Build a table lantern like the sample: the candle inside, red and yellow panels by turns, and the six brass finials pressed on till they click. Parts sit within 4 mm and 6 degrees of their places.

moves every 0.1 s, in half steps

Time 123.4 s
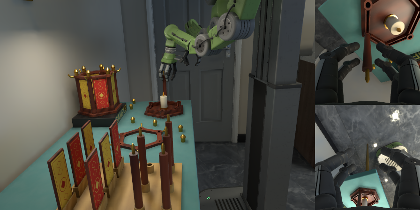C518 R554568676500600500591500459051t518467647i518533647m482532646r482468646e569520601 L507574595484598510441499419031t518524647i518477647m482476647r482524647e552525521

L502486498
L502470498
L502446498
L502426498
L499424488
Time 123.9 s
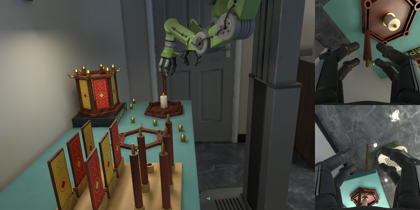C518 R554568676500600500591500459051t518467647i518533647m482532646r482468646e569520601 L507564595484598510441499419031t518524647i518477647m482476647r482524647e551521522

L493438472500498498500
L483464439498496498500
L473484408498496498500
L466502384498496498500
L465510376496496496500
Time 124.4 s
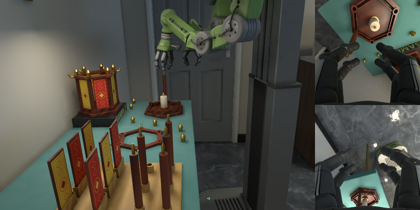C518 R554568676500600500591500459051t518467647i518533647m482532646r482468646e569520601 L501556578485598510443500418031t518524647i518477647m482476647r482524647e551522512

L467512374496494496500
L469508374496494496500
L471502372496494498500
L473498370496494496500
L475498370496494496500
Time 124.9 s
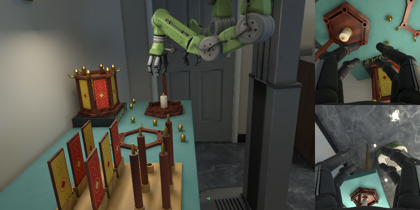C518 R554568676500600500591500459051t518467647i518533647m482532646r482468646e569520601 L493557546488599508447500415031t518524647i518477647m482476647r482524647e553526494

L475500368494494496500
L477502371494494494500
L477504369494496494500
L483504369494496494500
L489502367494494494500
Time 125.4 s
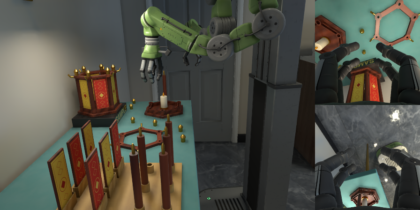C518 R554568675500600500591500459051t518467647i518533647m482532646r482468646e569520601 L487557513493600505451500413031t518524647i518477647m482476647r482524647e557525482

L495500368496494496500
L501500368496494498500
L505500366496494498500
Re500502500 L507498366e519480475
Re500504500 L505498368500496502500e515482477
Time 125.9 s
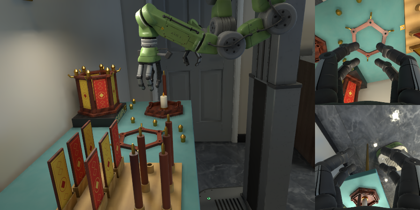C518 R554568675500600500591500459051t518467647i518533647m482532646r482468646e569520601 L487557479495600503455500411031t518524647i518477647m482476647r482524647e562521474

L505498366500494504500
L511500366500494504500
L517498367500494504500
L531496371500494504500
L545494376500494504500e507506478
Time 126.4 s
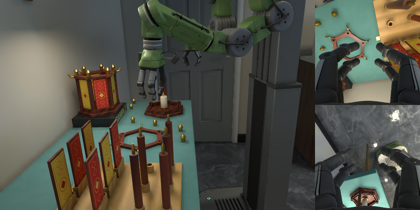C518 R554568676500600500591500459051t518467647i518533647m482532646r482468646e569521601 L490556446492600504460501409031t518524647i518477647m482476647r482524647e563519468

Re500498500 L558498383498494502500e511508483
L566506389498494498500
L559518411498496498500
L545534440498496498500
L526532467
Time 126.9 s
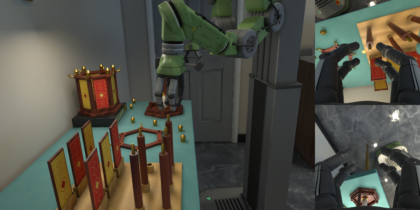C518 R554568675500600500591500459051t518467647i518533647m482532646r482468646e569520601 L504559422491600504464500407031t518524647i518477647m482476647r482524647e566521464

L511520487
hold
hold
hold
hold
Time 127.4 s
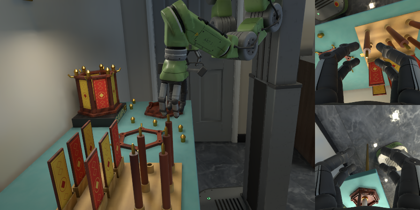C518 R554568675500600500591500459051t518467647i518533647m482532646r482468646e569520601 L505562420492600503464500407031t518524647i518477647m482476647r482524647e567523464

hold
hold
L502502500
hold
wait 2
L502514498
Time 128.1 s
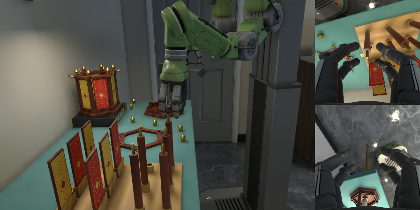C518 R554568675500600500591500459051t518467647i518533647m482532646r482468646e569520601 L505562420492600503464500407031t518524647i518477647m482476647r482524647e567523465

L502530498
L502546498
L504556498
L504554498
L504538498
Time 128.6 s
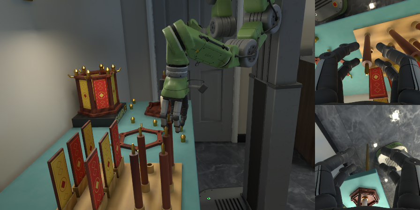C518 R554568675500600500591500459051t518467647i518533647m482532646r482468646e569520601 L505574420492600503464500407031t518524647i518477647m482476647r482524647e568529465

L502520498
hold
L502500500
Lt500497500i500503500m500503500r500497500
Lt500495500i500505500m500505500r500495500
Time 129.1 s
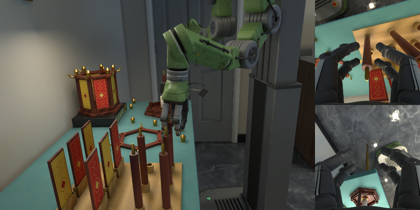C518 R554568675500600500591500459051t518467647i518533647m482532646r482468646e569520601 L505576420492600503464500407029t518522647i518478647m482477647r482523647e569530466

Lt500495500i500505500m500505500r500495500
Lt500495500i500505500m500505500r500495500
Lt500495500i500505500m500505500r500495500
Lt500495500i500505500m500505500r500495500
Lt500495500i500505500m500501500r500498500
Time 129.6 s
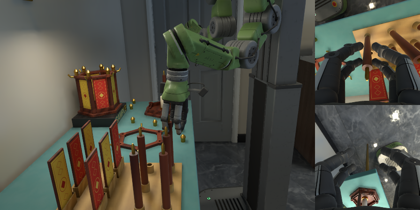C518 R554568675500600500591500459051t518467647i518533647m482532646r482468646e569520601 L505576420492600503464500407013t518514647i518485647m482483647r482517647e569530466

Lt500495500i500505500r500500499
Lt500495500i500505500r500500499
Lt500495500i500505500
Lt500495500i500505500
Lt500495500i500506500
